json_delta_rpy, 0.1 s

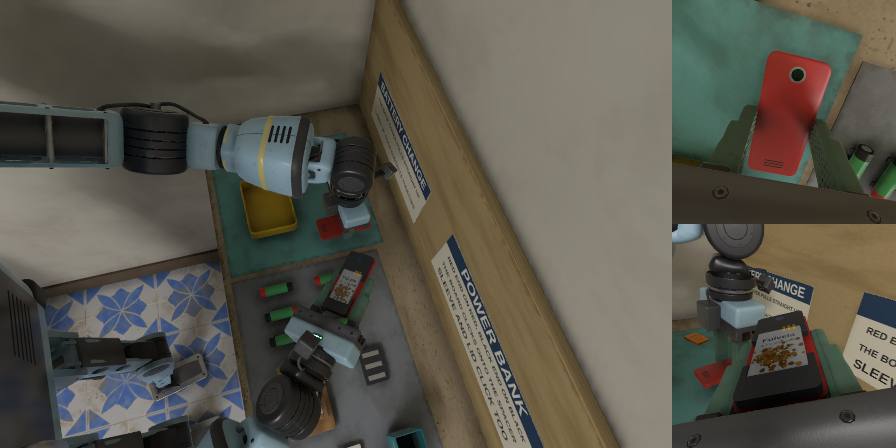R 521 -34 168, 77 64 0, 59 -71 37, 46. L 583 120 46, 0 0 -100, -9 -100 0, 46. Base. Camera 382 -185 797, 22 37 -90, 92 -39 7

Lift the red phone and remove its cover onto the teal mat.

{"right": {"grip": 0.33}, "left": {"position": {"x": 0.5, "y": 0.0, "z": -8.3}, "rotation": {"roll": 0.0, "pitch": 0.0, "yaw": -0.2}, "grip": 0.33}}
